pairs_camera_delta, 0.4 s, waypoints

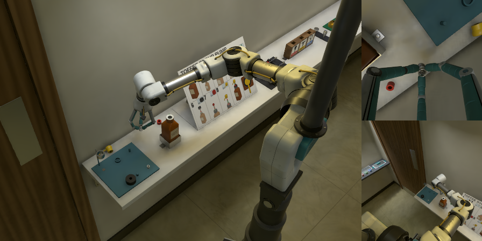R -180 26 1810, -13 60 79, -89 -42 17, 13, tips 0 -12 199, 12 7 199, -11 6 199. Base. Camera 1410, 1 -68 -73

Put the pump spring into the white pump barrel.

position x=+59 y=-44 z=-90 rotation rx=+0.0 ry=-18.3 rz=-20.7 grip=-13 thumb thumb_x=+0 thumb_y=+6 thumb_z=-2 index index_x=-9 index_y=-5 index_z=-3 middle middle_x=+9 middle_y=-5 middle_z=-4 | base forward=+0 left=+0 turn_left=+0.0
